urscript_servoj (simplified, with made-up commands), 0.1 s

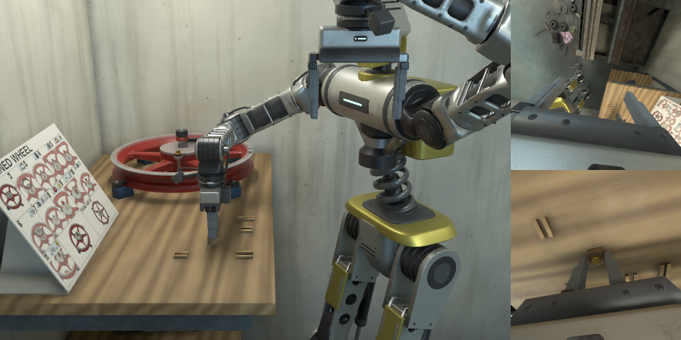R joints 51 40 -65 109 -118 97 85, 398 -160 34, 0 0 -100, -42 -91 0, 32. L joints 161 60 -126 95 -55 115 -85, 340 350 433, 0 0 -100, 89 -46 0, 110. Torso joints 465. Base. Camera 799 1035 616, -38 -87 -32, -92 40 -1
right: servoj([0.8986, 0.7052, -1.1363, 1.9062, -2.0547, 1.6900, 1.4891])
right: rq_move(181)
left: servoj([2.8020, 1.0495, -2.1911, 1.6569, -0.9683, 2.0141, -1.4914])
left: rq_move(0)
set_torso([0.465])
set_base([0.000, 0.000, 0.0000])

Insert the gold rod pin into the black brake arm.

right: rq_move(255)
set_base([0.000, 0.000, 0.0004])
